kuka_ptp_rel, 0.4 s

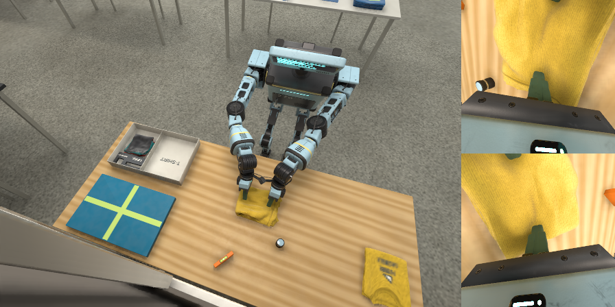R joints 118 9 -86 43 73 -61 -54, 784 -111 28, 48 11 -87, 88 -2 48, 0. L joints 122 -14 -111 13 102 -56 -64, 781 16 25, 47 -11 -88, -88 2 -47, 0. Torso joints 313. Base. Camera 1222 -23 1136, -51 -18 -84, -31 95 -2

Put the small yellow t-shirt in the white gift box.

R: PTP_REL {A1 -0.27, A2 -0.04, A3 -0.01, A4 -0.11, A5 -0.13, A6 0.24, A7 -0.01}
R: GRIP(0.2)
L: PTP_REL {A1 -0.41, A2 -0.24, A3 0.13, A4 -0.60, A5 -0.10, A6 0.25, A7 -0.33}
